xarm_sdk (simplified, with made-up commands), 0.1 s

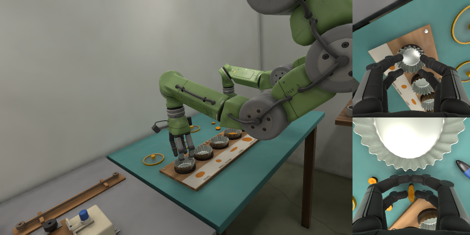R 551 -271 27, 4 -5 -100, -79 -62 0, 0, tips 19 -8 131, 18 6 131, -18 14 130, -18 -15 130. L 420 216 68, 0 0 -100, 92 -38 0, 34, tips 19 26 147, 18 -25 147, -18 -25 147, -18 25 146. Base. Camera -82 623 413, 74 -60 -30, -66 -74 -15
right.set_servo_cartesian([550.9, -271.2, 27.4, 179.8, -3.6, -52.0])
right.set_gripper_position(0)
right.move_thumb(18.7, -7.6, 131.2)
right.move_index(18.4, 5.6, 131.4)
right.move_middle(-18.4, 14.1, 130.4)
right.move_ring(-18.4, -14.7, 130.3)
left.set_servo_cartesian([419.9, 216.4, 67.5, 179.9, 0.0, 67.4])
left.set_gripper_position(232)
left.move_thumb(18.5, 25.5, 146.8)
left.move_index(18.4, -24.9, 146.6)
left.move_middle(-18.4, -25.0, 146.8)
left.move_ring(-18.4, 24.8, 146.4)
base.move(0.0, 0.0, 0.0)

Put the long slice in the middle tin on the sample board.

right.set_servo_cartesian([542.4, -252.7, 57.1, 179.7, -3.5, -51.9])
right.move_thumb(18.7, -6.0, 129.4)
right.move_index(18.4, 1.8, 129.1)
right.move_middle(-18.4, 10.6, 128.7)
right.move_ring(-18.4, -10.2, 128.5)
left.set_servo_cartesian([419.6, 216.5, 67.7, 179.9, 0.0, 67.4])
left.set_gripper_position(234)
left.move_index(18.4, -25.3, 146.7)
left.move_middle(-18.4, -24.7, 146.9)
left.move_ring(-18.4, 25.5, 146.8)
base.move(0.1, 0.1, 0.0)
